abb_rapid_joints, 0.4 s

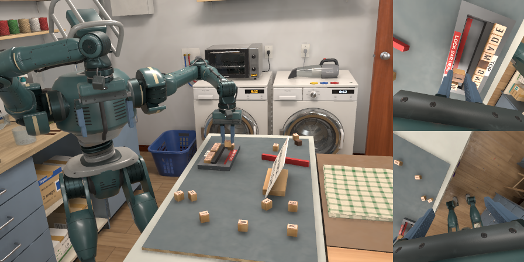R joints 126 13 -103 71 -55 98 -124, 478 -44 1175, 0 0 -100, 0 -100 0, 110. L joints 80 123 -86 133 92 -83 -29, 195 465 938, 0 -2 -100, -62 -78 1, 25. Torso joints 379. Base. Camera 1383 -195 1456, -86 38 -33, 42 90 -7
T_ROB_R: MoveAbsJ [126.2,13.1,-103.3,71.1,-55.5,97.7,-123.9], vmax, fine, tool0;
T_ROB_R: g_MoveTo 110.0;
T_ROB_L: MoveAbsJ [80.4,123.5,-86.3,132.9,91.9,-83.2,-29.2], vmax, fine, tool0;
T_ROB_L: g_MoveTo 25.0;
Set_torso [379.1];
Set_base [0.0,0.0,0.0];

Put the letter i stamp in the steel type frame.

T_ROB_R: MoveAbsJ [126.2,13.1,-103.3,71.1,-55.5,97.7,-123.8], vmax, fine, tool0;
T_ROB_L: MoveAbsJ [81.3,125.4,-87.4,132.6,91.3,-83.5,-34.9], vmax, fine, tool0;
T_ROB_L: g_MoveTo 19.0;
